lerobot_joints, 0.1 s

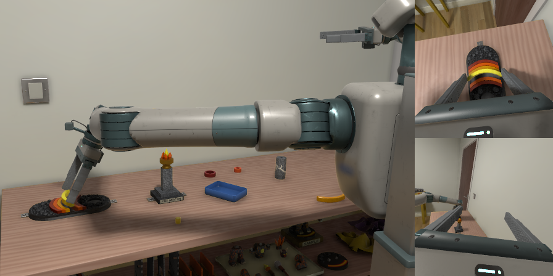R joints 84 40 -42 116 -80 45 1, 557 -8 543, 26 96 -7, 96 -26 8, 128. L joints 70 85 -77 78 -117 87 102, 434 855 56, -13 44 -89, 96 29 0, 103. Torso joints 633. Base. Camera -807 608 552, 96 -15 -25, -15 -99 2
{"right_j1.pos": 83.7, "right_j2.pos": 39.9, "right_j3.pos": -42.1, "right_j4.pos": 115.9, "right_j5.pos": -80.5, "right_j6.pos": 45.4, "right_j7.pos": 1.4, "right_grip.pos": 100, "left_j1.pos": 70.1, "left_j2.pos": 84.9, "left_j3.pos": -77.3, "left_j4.pos": 77.5, "left_j5.pos": -117.3, "left_j6.pos": 87.5, "left_j7.pos": 101.5, "left_grip.pos": 80, "t1.pos": 633.0, "forward.pos": 0.0, "left.pos": 0.0, "turn_left.pos": 0.0}

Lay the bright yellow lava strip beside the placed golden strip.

{"right_j1.pos": 83.7, "right_j2.pos": 39.9, "right_j3.pos": -42.1, "right_j4.pos": 115.9, "right_j5.pos": -80.5, "right_j6.pos": 45.4, "right_j7.pos": 1.4, "right_grip.pos": 100, "left_j1.pos": 69.9, "left_j2.pos": 84.7, "left_j3.pos": -77.4, "left_j4.pos": 77.3, "left_j5.pos": -117.4, "left_j6.pos": 87.5, "left_j7.pos": 101.8, "left_grip.pos": 74, "t1.pos": 633.0, "forward.pos": 0.0, "left.pos": 0.0, "turn_left.pos": 0.0}
